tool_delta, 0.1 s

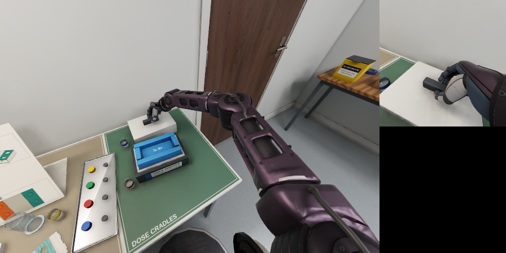R -194 463 493, -41 88 -24, -50 0 86, 23, tips 13 22 103, 20 57 105, 5 58 105, -8 34 55, -18 32 50. Base. Camera 550, 0 73 69, 100 0 0

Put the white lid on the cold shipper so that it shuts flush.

R498500502500500500505t500497501i500502500m500502501r500500501l500500499 B500500500
